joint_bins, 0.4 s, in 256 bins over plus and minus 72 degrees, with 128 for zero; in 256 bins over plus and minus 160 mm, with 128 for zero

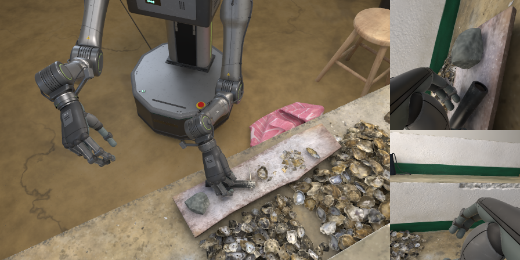R joints 63 0 72 37 -74 17, 814 98 376, 0 61 -79, 91 33 26, 46, tips 18 24 148, 28 88 149, 8 88 149, -12 48 78, -25 47 71. L joints 23 8 97 -33 -86 5, 664 418 65, -11 55 -82, -95 -29 -7, 45, tips 18 -24 148, 28 -90 149, 8 -83 149, -12 -48 74, -26 -47 67. Torso joints 384. Camera 1188 490 1153, -54 -20 -82, -32 95 -2

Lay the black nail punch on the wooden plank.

128 128 128 128 128 128 101 128 128 128 128 128 128 128 128 128 128 128 128 128 128 128 128 128 128 128 128 128 86 128 126 128 128 133 128 128 128 128 128 128 130 128 128 129 128
